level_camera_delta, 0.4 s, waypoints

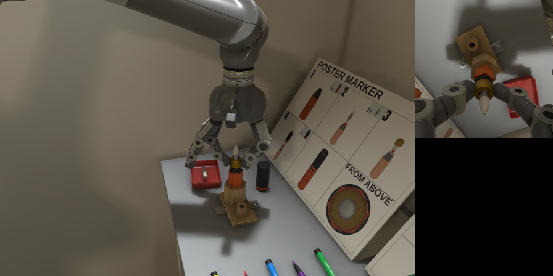R 55 393 596, 0 100 0, -97 0 26, 19, tips 0 -22 175, 30 95 177, 0 20 177, -30 95 177. Camera 519, -1 50 87, 100 2 0

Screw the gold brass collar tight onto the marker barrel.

R499500500500500500509t500495500i500500500m500506500r500500500
